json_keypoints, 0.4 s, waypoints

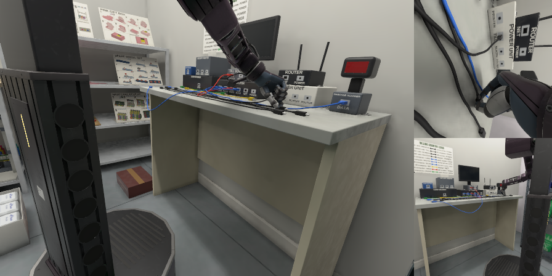R 340 -477 861, -22 -60 -77, 94 -34 -1, 1, tips 13 30 103, 13 51 104, 6 37 59, -8 34 52, -17 33 47. Base. Camera -288 -626 939, 79 52 -31, 57 -82 6
{"arm": {"points": [367.0, -405.1, 953.5, 330.3, -473.3, 861.2, 349.8, -480.4, 861.0], "thumb": [13.1, 30.2, 103.3], "index": [13.2, 50.5, 104.4], "middle": [5.5, 36.7, 58.8], "ring": [-8.1, 33.5, 52.4], "little": [-17.3, 32.8, 47.4]}, "base": [0.0, 0.0, 0.000]}

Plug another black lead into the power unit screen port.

{"arm": {"points": [367.0, -404.3, 968.0, 332.5, -474.2, 876.2, 351.5, -480.6, 876.1], "thumb": [14.1, 39.2, 100.3], "index": [14.2, 41.5, 101.4], "middle": [5.6, 36.7, 54.3], "ring": [-8.1, 33.4, 49.4], "little": [-17.3, 32.8, 45.4]}, "base": [0.1, 0.0, 0.000]}
